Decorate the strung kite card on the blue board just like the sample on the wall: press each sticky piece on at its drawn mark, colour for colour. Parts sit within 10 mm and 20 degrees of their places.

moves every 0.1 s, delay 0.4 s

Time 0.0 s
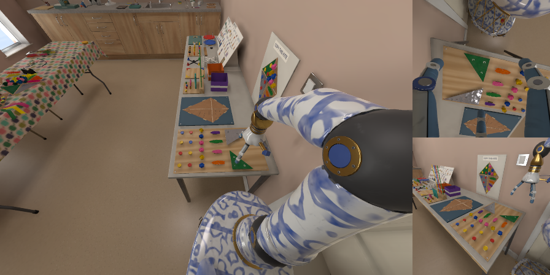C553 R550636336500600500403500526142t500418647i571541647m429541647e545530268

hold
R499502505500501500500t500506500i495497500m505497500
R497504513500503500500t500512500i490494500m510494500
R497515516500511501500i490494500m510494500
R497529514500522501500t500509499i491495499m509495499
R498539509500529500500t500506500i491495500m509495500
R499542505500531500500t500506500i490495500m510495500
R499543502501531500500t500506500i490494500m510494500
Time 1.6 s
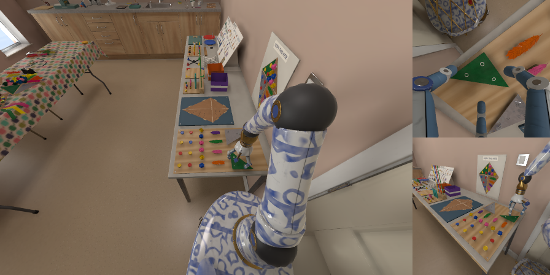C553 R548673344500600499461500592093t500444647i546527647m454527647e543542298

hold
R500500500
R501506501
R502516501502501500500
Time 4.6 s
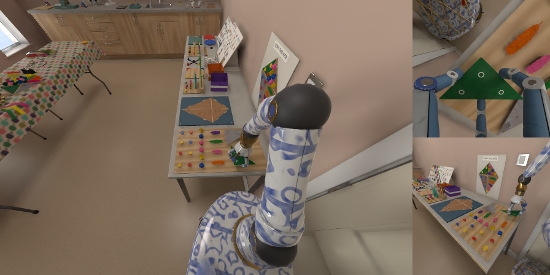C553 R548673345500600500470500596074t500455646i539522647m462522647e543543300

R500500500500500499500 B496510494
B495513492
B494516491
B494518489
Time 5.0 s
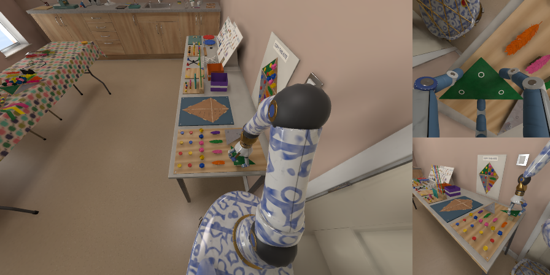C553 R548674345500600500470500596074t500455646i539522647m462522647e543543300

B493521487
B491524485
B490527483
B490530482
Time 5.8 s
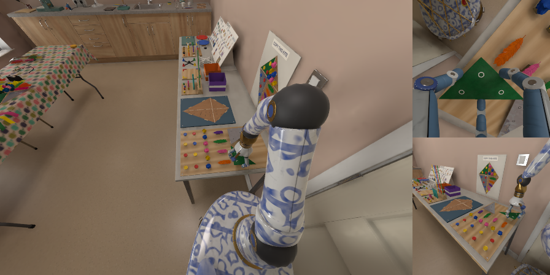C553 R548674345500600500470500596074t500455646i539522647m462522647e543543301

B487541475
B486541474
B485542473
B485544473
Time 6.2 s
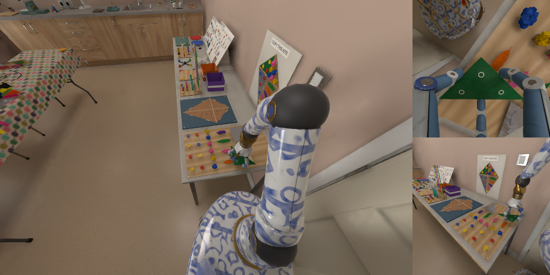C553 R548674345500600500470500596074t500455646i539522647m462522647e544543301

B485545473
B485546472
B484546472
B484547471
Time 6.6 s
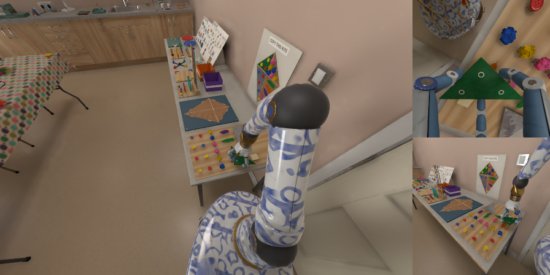C553 R548674345500600500470500596074t500455646i539522647m462522647e544543301

B484546472
B484546472
B484546472
B485546472
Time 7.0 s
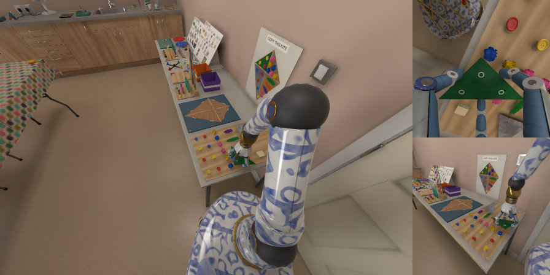C553 R549674345500600500470500596074t500455646i539522647m462522647e544543301

B485545472
B485543473
B486542474
B486541475
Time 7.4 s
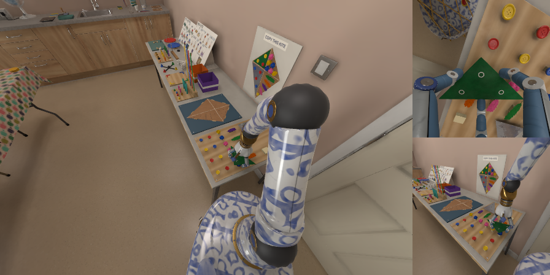C553 R548674345500600500470500596074t500455646i539522647m462522647e544543301

B487539476
B487537478
Ri496499499m503497499 B488535479
B489533480
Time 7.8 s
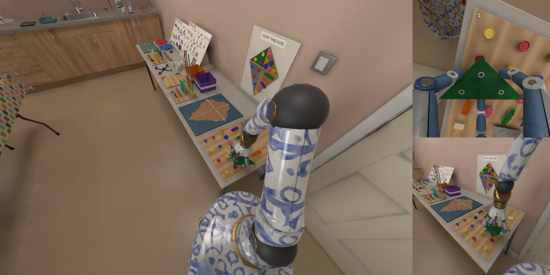C553 R548674345500600500470500596074t500455646i539522647m462522647e544543301

B490530481
B490528482
B491525484
B492523486
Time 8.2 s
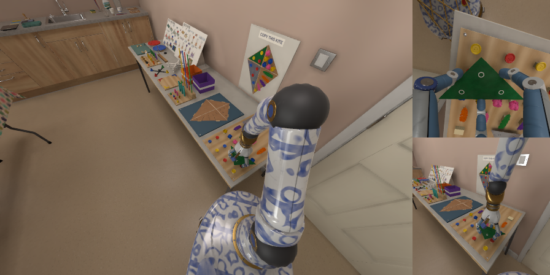C553 R549674345500600500470500596074t500455646i539523647m462522647e544543301

B493520488
B494517489
B495514491
Ri498498500m503499500 B496511494
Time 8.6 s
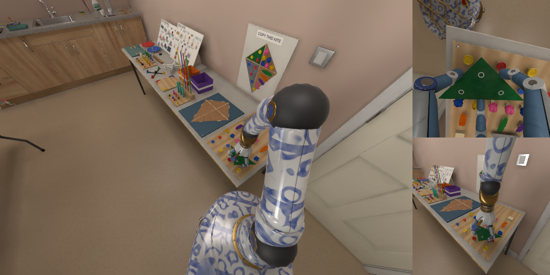C553 R549673345500600500470500596074t500454646i538523646m461521646e543543301

B497508496
B498504497
B499502498
B501504498
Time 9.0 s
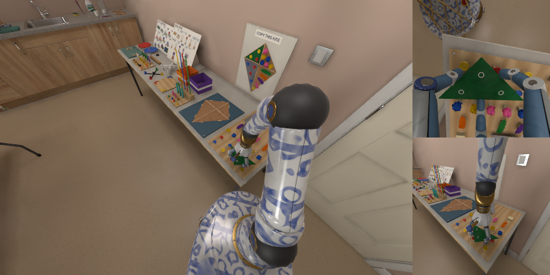C553 R548674345500600500470500596074t500454646i538523646m461521646e542543300

B503509495
R499500500 B504515491
B505521487
B507526484
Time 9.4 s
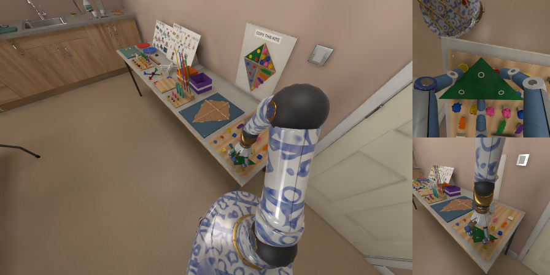C553 R548674345500600500470500596074t500455646i539523647m461522647e542543300

B509531480
B511536477
B512541475
B513546472
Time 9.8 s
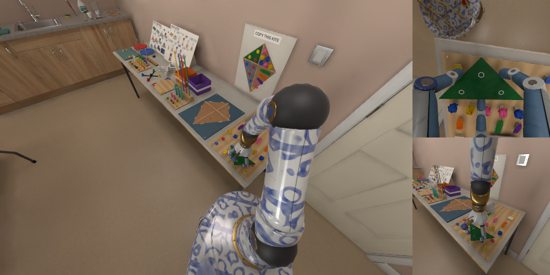C553 R548674345500600500470500596074t500455646i539523647m461522647e543543300

B514549469
B515552467
B516556465
B517558464
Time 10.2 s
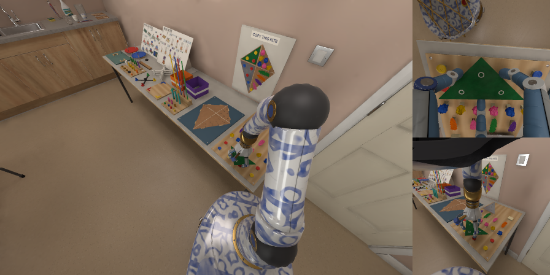C553 R548674345500600500470500596074t500455646i539523647m461522647e543543299

B518560463
B518562462
B519563461
B519564460
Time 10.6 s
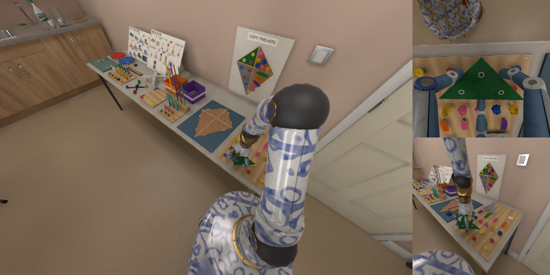C553 R548674345500600500470500596074t500455646i539523647m461522647e544543299

B519563461
B519563461
B518562462
B518560462
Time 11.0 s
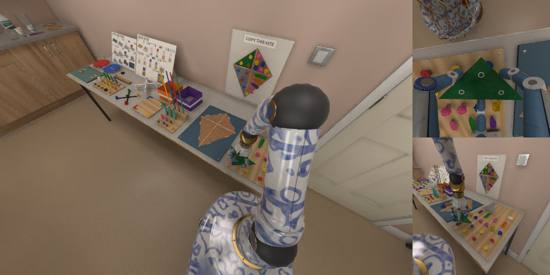C553 R549673345500600500470500596074t500455646i539523647m461522647e544543299

B517558463
B516556465
B515553467
B515549470
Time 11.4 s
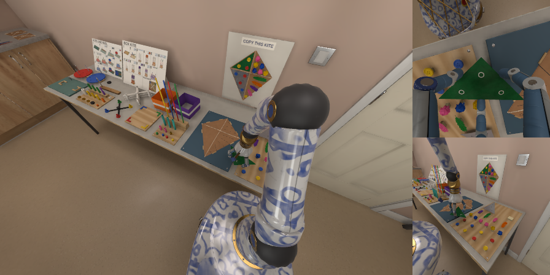C553 R548674345500600500470500596074t500455646i539523647m461522647e544543299

B514546472
B512542474
B510537477
B509532480
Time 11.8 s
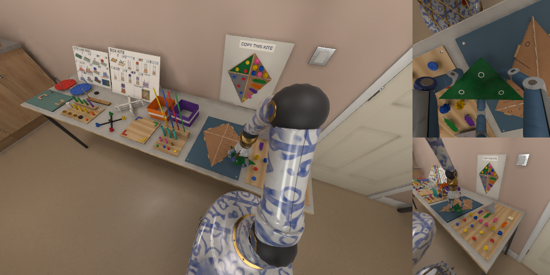C553 R549674345500600500470500596074t500455646i539523647m461522647e544543299

B507527483
B506521487
B504515491
B503510494
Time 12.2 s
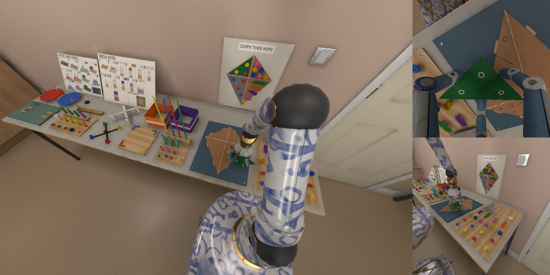C553 R548674345500600500470500596074t500455646i539523647m461522647e543543299

hold
hold
hold
hold
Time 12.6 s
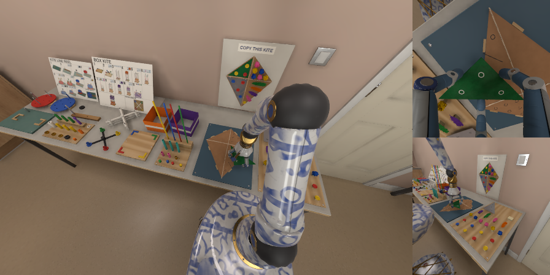C553 R548674345500600500470500596074t500455646i539523647m461522647e542543300

hold
R497500508500496500500
R493500518500490500500
R489500529500481500500
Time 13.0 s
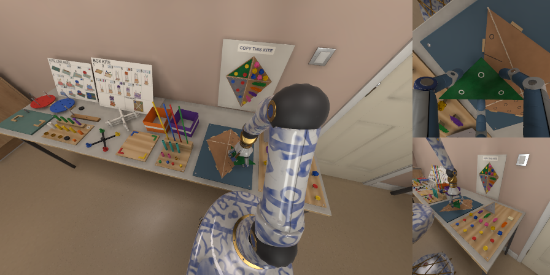C553 R548674345500600500470500596074t500455646i539523647m461522647e542543300

R487500536500474501500
R485500539500470501500
R485500540501469500500
R485500540501469500500
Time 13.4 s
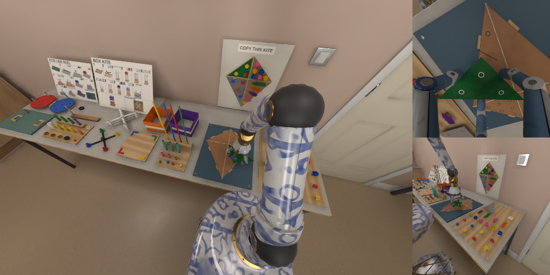C553 R546674350500600500460500592074t500455646i539523647m461522647e542544302

R484500540501469500500
R485501540501469501500
R485503540501469501500
R486508537501470500500
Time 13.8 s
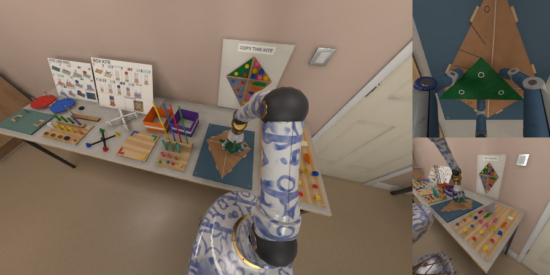C553 R540674367500600500424500565074t500455646i539523647m461522647e543551310

R487514533501473500500
R491515524501481500500
R495512514501491500500
R498506506501496501500
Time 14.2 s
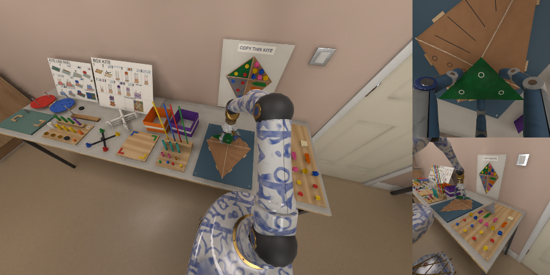C553 R533675385500600499403500524074t500455646i539523647m461522647e544562320

hold
hold
R500500499501501500500
hold
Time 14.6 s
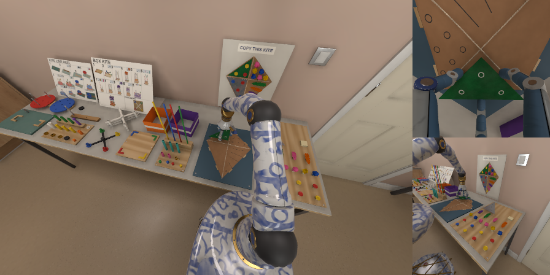C553 R530680394500600499400500500074t500455646i539523647m461522647e543573327

hold
hold
hold
R500507500
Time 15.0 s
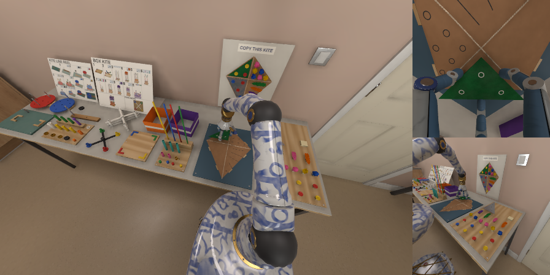C553 R530681394500600500400500499074t500455646i539523647m461522647e544573327

R500513499t500502500i498499500
R500513499t500501500i499500500m501500500
R500510499t500499500i501500500m499500500
R500505500t500499500i501501500m499501500
Rt500498500i502501500m498501500
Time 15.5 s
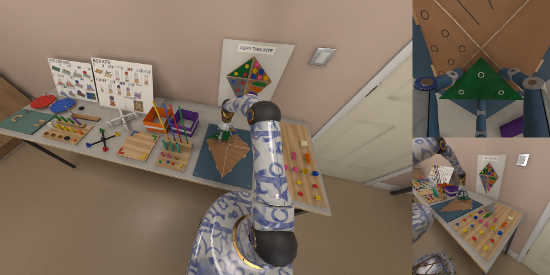C553 R530683394500600500400500499074t500455646i539523647m461522647e544574327

Rt500497500i503501500m497501500
Rt500496500i504502500m495502500
Rm496502500
hold
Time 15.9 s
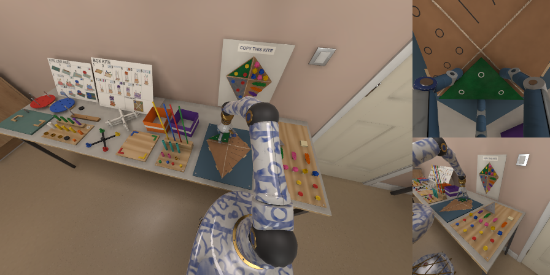C553 R530686394500600500400500499076t500453646i540523647m461523647e544576329

Rt500503500i497498500m503499500
R499497501499500499500t500503500i497498500
R498495503t500506499i492496499m508496499
R494496510500500500500t500503500i497499500m503499500
R490499516t500504500i496498500m504498500
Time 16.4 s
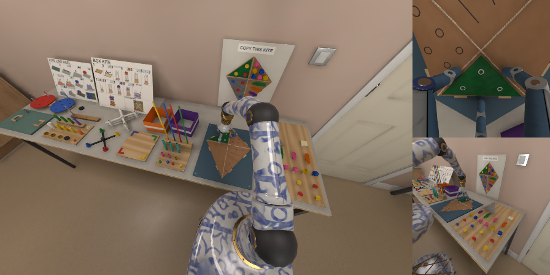C553 R530686394500600500400500499085t500450646i543525647m456525647e544576329

R492502513t500501500i501500500m499501500
R496504506
R499504502t500499500
R500504500
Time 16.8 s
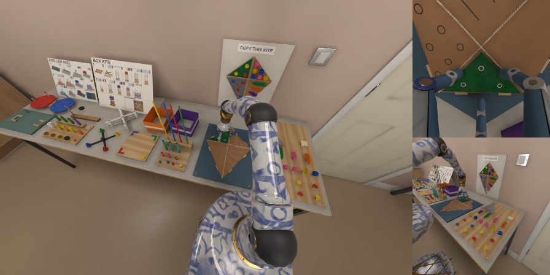C553 R529685396500600500400500500073t500454646i538522646m462522646e543578329

hold
hold
Ri501501501
hold
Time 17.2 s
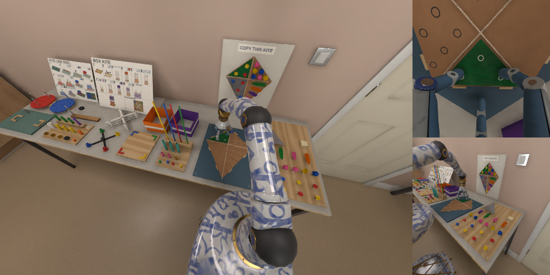C553 R527686399500600500400500499073t500456646i539522646m461523646e541582331

Rt500499501
R500502500
R500503500
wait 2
R504495500t500494500i507504501m495502500
R509486500500499500500t500486499i513508500m490505500
R520476499500496500500t500483499i515509499m486508500
R532472498500493500500t500485500i513507499m486508500
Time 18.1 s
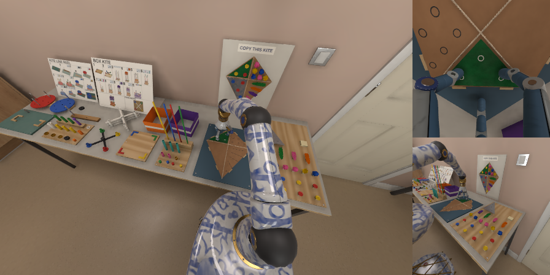C553 R527686399500600500400500500074t500455647i538522646m461523646e541582331

R545478497500491501500
R555487497500490501500
R560495496500489500500
R560499496500489499500
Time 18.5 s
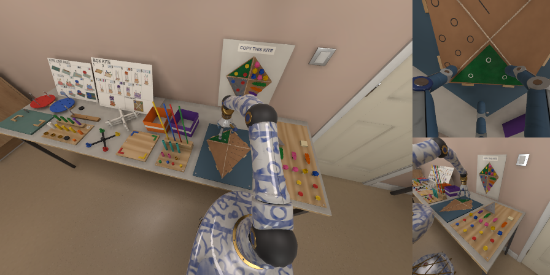C553 R533679399501600500400501496101t500441646i551530647m451528647e544578330

R559499497500489500500
R560500497500490500500
R561500497500490500500
R560499497500489499500
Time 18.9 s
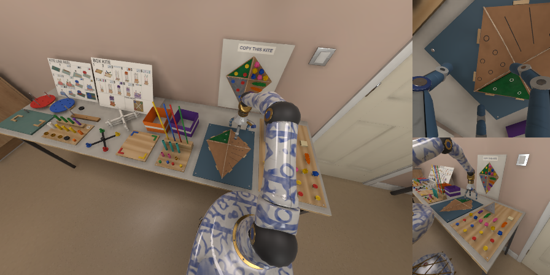C553 R557674397500600500402500480114t500435647i556532646m444532646e557573326

R561500496501489499500
R559502496501490500500
R551506497500491500500
R542510498500493499500
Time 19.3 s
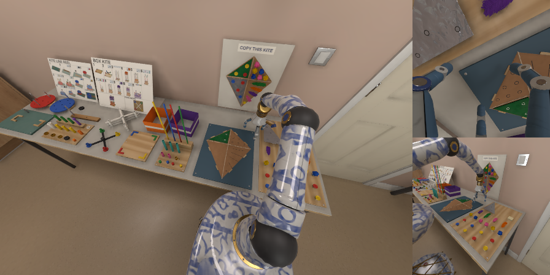C553 R583674396500600499407499465114t500435647i556532646m444532646e571576324

R528512498500496499500
R517511498
R507507500
hold
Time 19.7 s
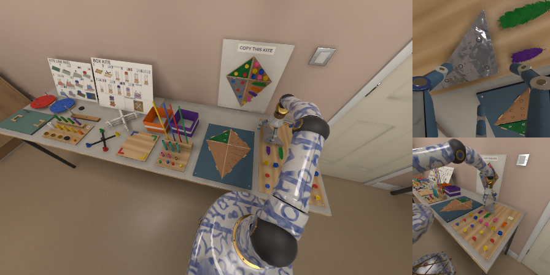C553 R606676394499600499413499451114t500435647i556532646m444532646e583584322

hold
hold
R500508500500499501500
R500516499499499503500
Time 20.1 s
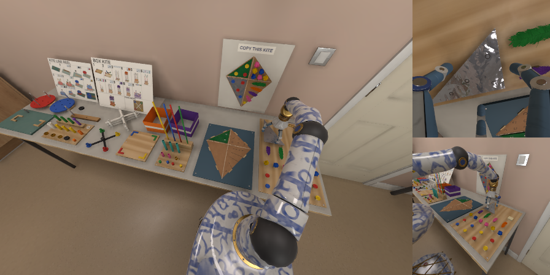C553 R613680394500600499414500449114t500435647i556532646m444532646e586591322

R500518499
R500515499t500504500i497498500m503499500
R499508500t500506500i495497500m505497500
hold
R500500500i495497500m505497500
